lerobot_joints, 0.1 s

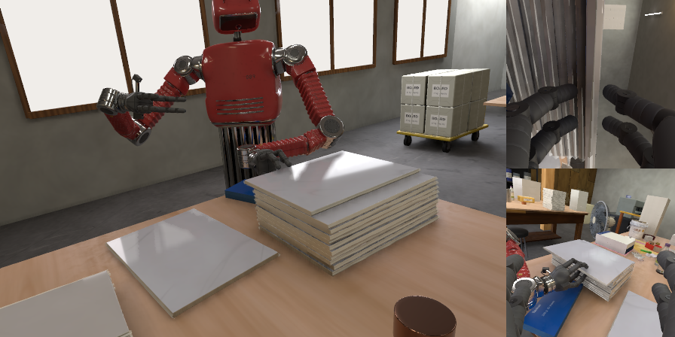R joints 36 36 -14 104 114 -65 27, 524 -121 335, 16 98 -7, 97 -15 21, 126, tips 18 -74 147, 18 74 147, -18 74 147, -18 -74 147. L joints 38 25 -70 97 -49 -103 -88, 581 234 121, 77 63 1, -1 -1 100, 24, tips 18 19 147, 18 -21 147, -18 -21 147, -18 21 147. Torso joints 433. Camera 1534 369 455, -92 -22 -31, -20 98 -9
{"right_j1.pos": 35.5, "right_j2.pos": 36.5, "right_j3.pos": -14.3, "right_j4.pos": 104.1, "right_j5.pos": 114.5, "right_j6.pos": -65.2, "right_j7.pos": 27.4, "right_grip.pos": 100, "right_thumb_x.pos": 18.4, "right_thumb_y.pos": -73.8, "right_thumb_z.pos": 146.7, "right_index_x.pos": 18.4, "right_index_y.pos": 73.6, "right_index_z.pos": 146.7, "right_middle_x.pos": -18.4, "right_middle_y.pos": 73.6, "right_middle_z.pos": 146.7, "right_ring_x.pos": -18.4, "right_ring_y.pos": -73.6, "right_ring_z.pos": 146.7, "left_j1.pos": 38.4, "left_j2.pos": 25.3, "left_j3.pos": -69.9, "left_j4.pos": 97.1, "left_j5.pos": -48.9, "left_j6.pos": -103.0, "left_j7.pos": -87.9, "left_grip.pos": 19, "left_thumb_x.pos": 18.5, "left_thumb_y.pos": 19.1, "left_thumb_z.pos": 146.8, "left_index_x.pos": 18.4, "left_index_y.pos": -20.9, "left_index_z.pos": 146.6, "left_middle_x.pos": -18.4, "left_middle_y.pos": -20.9, "left_middle_z.pos": 146.6, "left_ring_x.pos": -18.4, "left_ring_y.pos": 20.5, "left_ring_z.pos": 146.5, "t1.pos": 433.2}

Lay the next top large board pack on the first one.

{"right_j1.pos": 35.5, "right_j2.pos": 36.5, "right_j3.pos": -14.3, "right_j4.pos": 104.1, "right_j5.pos": 114.5, "right_j6.pos": -65.2, "right_j7.pos": 27.4, "right_grip.pos": 100, "right_thumb_x.pos": 18.4, "right_thumb_y.pos": -73.8, "right_thumb_z.pos": 146.7, "right_index_x.pos": 18.4, "right_index_y.pos": 73.6, "right_index_z.pos": 146.7, "right_middle_x.pos": -18.4, "right_middle_y.pos": 73.6, "right_middle_z.pos": 146.7, "right_ring_x.pos": -18.4, "right_ring_y.pos": -73.6, "right_ring_z.pos": 146.7, "left_j1.pos": 38.1, "left_j2.pos": 22.5, "left_j3.pos": -66.6, "left_j4.pos": 90.6, "left_j5.pos": -52.1, "left_j6.pos": -102.5, "left_j7.pos": -88.0, "left_grip.pos": 12, "left_thumb_x.pos": 18.4, "left_thumb_y.pos": 14.1, "left_thumb_z.pos": 146.8, "left_index_x.pos": 18.4, "left_index_y.pos": -15.9, "left_index_z.pos": 146.6, "left_middle_x.pos": -18.4, "left_middle_y.pos": -15.9, "left_middle_z.pos": 146.6, "left_ring_x.pos": -18.4, "left_ring_y.pos": 15.5, "left_ring_z.pos": 146.5, "t1.pos": 432.9}
